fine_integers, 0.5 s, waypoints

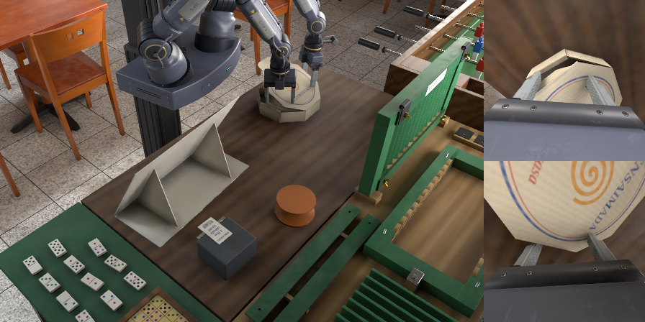R 423 23 84, 2 7 -100, 90 43 5, 80. L 451 209 84, 0 -7 -100, 72 -69 5, 81. Base. Camera 1013 -1228 1046, -38 63 -68, 86 51 0
42279,2299,8430,-16603,-26420,-1093,8011,45112,20872,8406,28287,11971,-411,8077,0,0,0

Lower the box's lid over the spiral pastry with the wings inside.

41800,1972,7417,-16597,-26361,-1036,7997,44832,21346,7668,28354,12062,-555,4396,-4,-14,0
